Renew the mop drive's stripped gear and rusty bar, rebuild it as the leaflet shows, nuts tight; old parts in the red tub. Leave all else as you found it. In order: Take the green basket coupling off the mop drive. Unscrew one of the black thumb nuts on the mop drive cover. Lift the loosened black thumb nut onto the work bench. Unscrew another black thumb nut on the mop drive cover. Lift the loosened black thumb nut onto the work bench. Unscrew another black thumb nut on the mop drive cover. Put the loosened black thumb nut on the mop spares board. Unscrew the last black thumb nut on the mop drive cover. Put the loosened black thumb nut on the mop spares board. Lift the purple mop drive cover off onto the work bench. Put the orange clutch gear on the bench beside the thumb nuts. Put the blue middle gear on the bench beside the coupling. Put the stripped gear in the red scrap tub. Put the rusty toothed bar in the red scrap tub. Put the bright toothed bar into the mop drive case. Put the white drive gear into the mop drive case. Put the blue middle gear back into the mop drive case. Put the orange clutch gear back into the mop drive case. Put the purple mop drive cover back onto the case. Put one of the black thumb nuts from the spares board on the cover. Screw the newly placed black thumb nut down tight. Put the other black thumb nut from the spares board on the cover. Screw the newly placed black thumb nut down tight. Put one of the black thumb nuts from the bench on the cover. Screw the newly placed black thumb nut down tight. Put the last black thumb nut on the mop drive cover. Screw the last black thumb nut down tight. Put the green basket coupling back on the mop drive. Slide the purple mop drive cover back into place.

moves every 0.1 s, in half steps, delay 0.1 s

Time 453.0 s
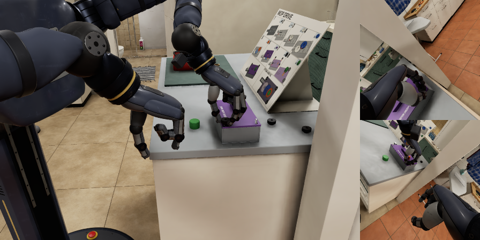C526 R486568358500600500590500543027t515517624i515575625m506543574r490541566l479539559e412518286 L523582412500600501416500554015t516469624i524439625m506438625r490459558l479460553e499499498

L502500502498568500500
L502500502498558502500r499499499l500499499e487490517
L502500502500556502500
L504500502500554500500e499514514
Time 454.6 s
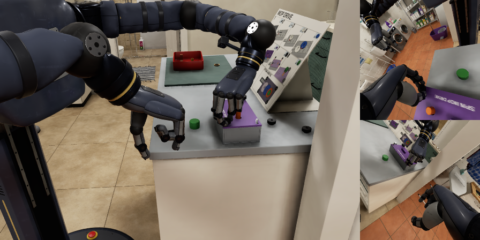C526 R486568358500600500590500543027t515517624i515575625m506543574r490541566l479539559e412518286 L524582412500600500572501569015t515469624i524439625m506438625r490458556l478459551e505527494

Lt500481494r500499499
Lt500487496i499507498m500507497
Lt500497499i500502499m500502499r500501500
L500500502t500501500i500499500m500499500r500501500
L500500502500496500500t500502500i500497500m500497500
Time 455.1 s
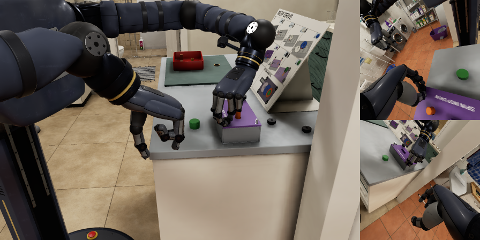C526 R486568358500600500590500543027t515517624i515575625m506543574r490541566l479539559e412518286 L524582411500600500572500569017t515470624i524439625m506437625r490458556l478458551e505527494

L500500502500480500500t500503500i500496500m500496500
L500500502500442500500t500505500i500494500m500495500r500500501l500500501e484488550
L500500502500410500500t500505500i500493500m500495500r500501502l500501504
L498498502500406500500r500501506l500501503e471466563
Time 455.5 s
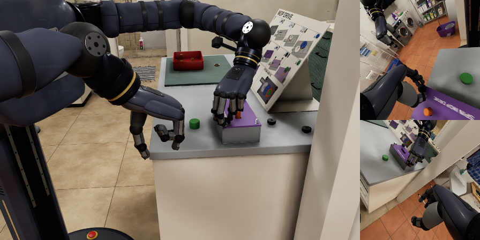C526 R486568358500600500590500543027t515517624i515575625m506543574r490541566l479539559e412518286 L524582412500600500556500583024t515473624i524434626m506433625r490458556l478458551e504526499

L498498500500414498500m500498500r500501504l501502505
L498498498500422498500l501500503
L498500498498428500500r500500502l500500503e486462519
L498500500498432500500r500500502l500500502e493474507
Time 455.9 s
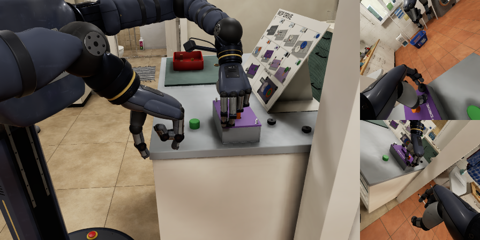C526 R486568358500600500590500543027t515517624i515575625m506543574r490541566l479539559e412518286 L524582412500600501493499600032t515476624i524429626m506430625r490460561l478460556e498519509

L498500500500432500500r500500502e498500504
L498500500500430500500r500500502
L500498498500428500500r500500502l501500501
L502498498500422500500r500500502
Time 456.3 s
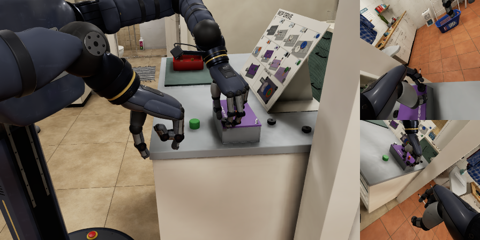C526 R486568358500600500590500543027t515517624i515575625m506543574r490541566l479539559e412518286 L523582412500600500439500579032t515476624i524429626m506430625r490460564l478460558e498517509

L502500498500410500500r500500502
L502500498500398500500l500501501e534498421
L500500498500392498500
L500500498502390500500e531496393
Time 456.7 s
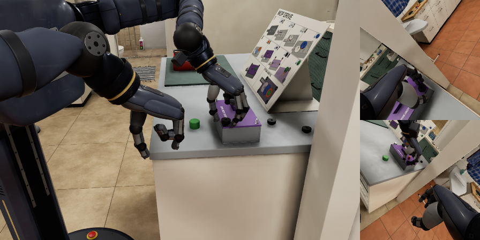C526 R486568358500600500590500543027t515517624i515575625m506543574r490541566l479539559e412518286 L523582412499600499405499530032t515476624i524429626m506430625r490460566l479461559e503517499

L500500498502390502500
L500500498502390500500e513478393
L498502498502390502500e501446392
L500498500502388502500e491436398
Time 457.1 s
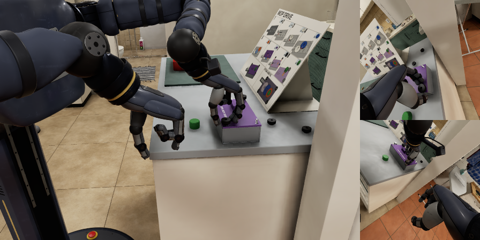C526 R486568358500600500590500543027t515517624i515575625m506543574r490541566l479539559e412518286 L523582411500600499419499441032t515476624i524429626m506430625r490460566l478461560e508512472

L500498500502388502500e484442409
L500498500502398502500e482456425
L500498498500428502500
L500498500500462502500
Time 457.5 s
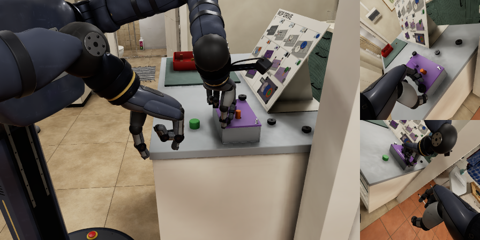C526 R486568358500600500590500543027t515517624i515575625m506543574r490541566l479539559e412518286 L524582411501600500484500401032t515476624i524429626m506430625r490460566l478461560e505504457

L500500502500484500500
L500498500500496500500
hold
hold
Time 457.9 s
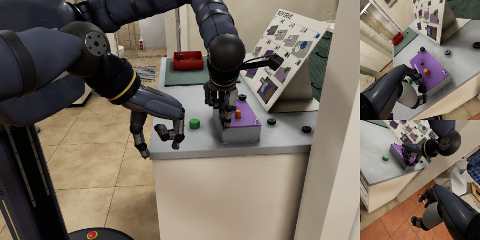C526 R486568358500600500590500543027t515517624i515575625m506543574r490541566l479539559e412518286 L523581411500600500496500400032t515476624i524429626m506430625r490460566l478461560e505505456

Lt500495500i500506500m500505500
L500500502500502500500
Li500506500m500505500
L500500500t500496500i500506500m500505500
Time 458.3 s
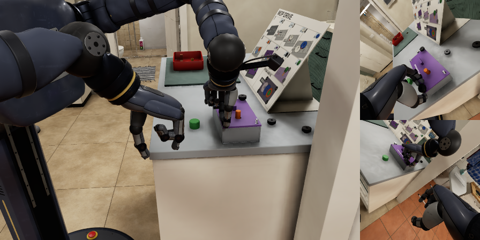C526 R486568358500600500590500543027t515517624i515575625m506543574r490541566l479539559e412518286 L523582411500600500495500400023t515472624i524434626m506434625r490460566l478461560e505504456

L500500500500502500500t500496500i500506500m500505500
L500500500t500496500i500506500m500505500
L500500500500502500500t500497499i499503499m500502499
L500500500500510500500t501489496i498506497m500505497r500500498l501499498
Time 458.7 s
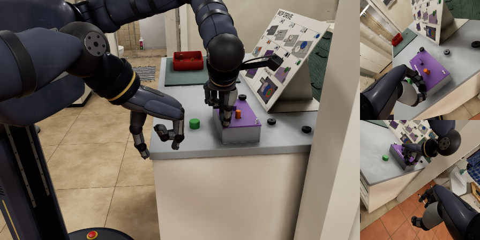C526 R486568358500600500590500543027t515517624i515575625m506543574r490541566l479539559e412518286 L523581411500600500494500400018t515471625i524439626m506438626r490460566l478461560e505504457

L500500498500548500500t502481494i498509497m499508496r500500497e497482510
L500500500500590500500t502480493i498510496l501500497
L498500500500610500500m499509497r500500497l501500497e494464547
L498500502500612500500i498511496m500509496r500500497
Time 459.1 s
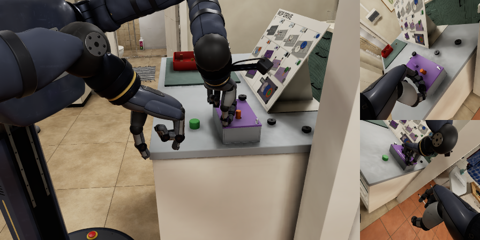C526 R486568358500600500590500543027t515517624i515575625m506543574r490541566l479539559e412518286 L524582411500600500458500409016t515469624i524439626m506438625r490460564l479460558e505501460

L498498502500612500500t501482494r500500497l500500498e492474575
L500500502498612500500r500500497l500500498
L498500502498612500500
L498500502500612500500t500481494i499510497r500499497l500499498e488522619
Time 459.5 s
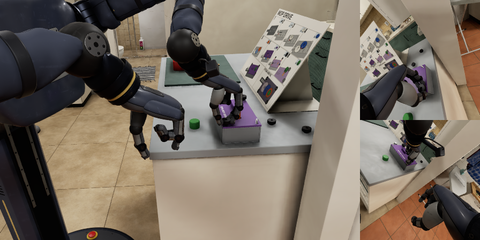C526 R486568358500600500590500543027t515517624i515575625m506543574r490541566l479539559e412518286 L523582411500600500404500472015t516469624i523439625m506439625r490460560l479461555e503496476

L500500502500610500500
L502500504498606500500
L502500504498588500500r500499498l500499498e476502568
L502500502498568500500
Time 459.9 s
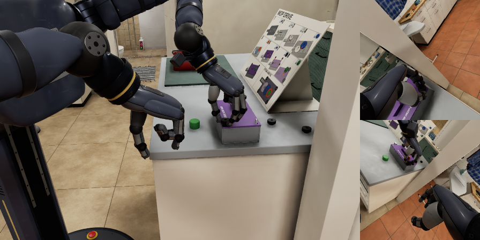C526 R486568358500600500590500543027t515517624i515575625m506543574r490541566l479539559e412518286 L523582411500600501420500560016t515469624i524439625m506439625r490459558l479460553e498500501

L502500502498560500500
L502500502500558500500r499498499
L504500502500554500500e499514514
L504498500498550500500e506550522
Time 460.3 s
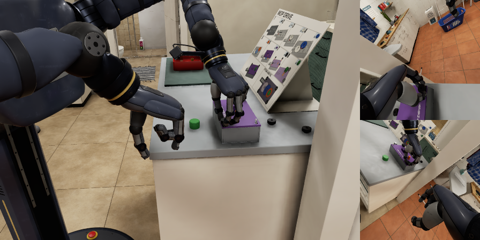C526 R486568358500600500590500543027t515517624i515575625m506543574r490541566l479539559e412518286 L523582411501600501456499590015t515469624i524439625m506438625r490458556l478459551e497500504

L502498500498550502500e508570525
L502500502500552502500e509574517
L502500502500562500500e512582505
L502500500500576500500e519588484
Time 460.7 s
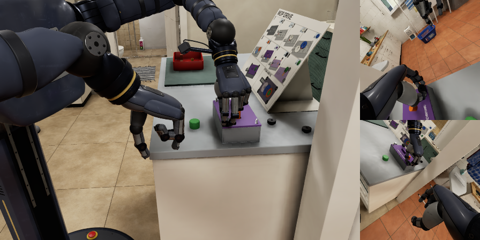C526 R486568358500600500590500543027t515517624i515575625m506543574r490541566l479539559e412518286 L523582412500600500494500600015t515469624i524440625m506438625r490457556l478459551e499516508

L502500502500586500500
L502500500500598500500
L500500498500600500500
L498498496500564500500
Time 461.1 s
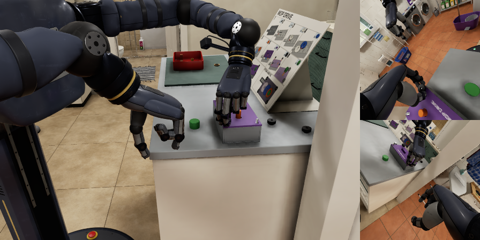C526 R486568358500600500590500543027t515517624i515575625m506543574r490541566l479539559e412518286 L524582412500600500558500581015t515469624i524440625m506438625r490457556l478459551e505527496

L498498498500524500500
hold
hold
hold
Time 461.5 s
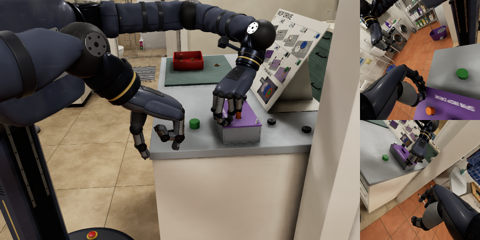C526 R486568358500600500590500543027t515517624i515575625m506543574r490541566l479539559e412518286 L524582412500600499573501569015t515469624i524440625m506438625r490457556l478459551e505528493

Lt500488496i499506498m500506498
L500500500500498500500t500497500i500501500m500501500
L500500500500496500500t500501500i500499500m500499500
L500500500500488500500t500502500i500498500m500498500
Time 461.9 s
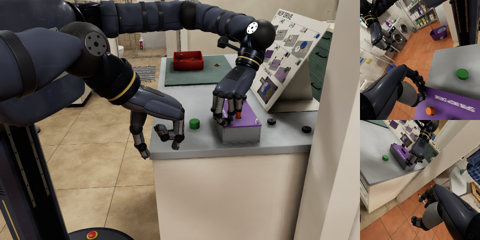C526 R486568358500600500590500543027t515517624i515575625m506543574r490541566l479539559e412518286 L524582411500600500572500570018t514471625i524439626m506437626r490457556l478459551e505528494

L500500500502450500500t500503500i500496500m500497500
L500500500502412500500t500505500i500493500m500495500r500501501l500500501e476484568
L500498502498406498500t501505500i500493500m500494500r500502504l500500503e470468569
L498498502498412498500i499495500r500501503l500501503
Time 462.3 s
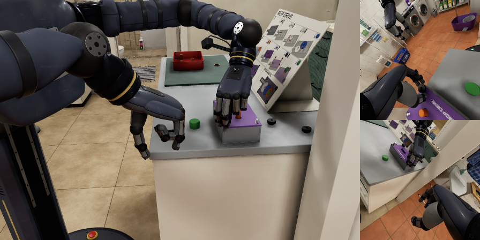C526 R486568358500600500590500543027t515517624i515575625m506543574r490541566l479539559e412518286 L524582412500600501527499596028t514475624i524432626m506432625r490458557l478459552e501524505

L498500500500420500500r500501506l501502506e479460536
L500500498500428500500l501501503
L500500498498434500500r500500503l500500503
L498500500498434500500r500500502l500500502e496468498
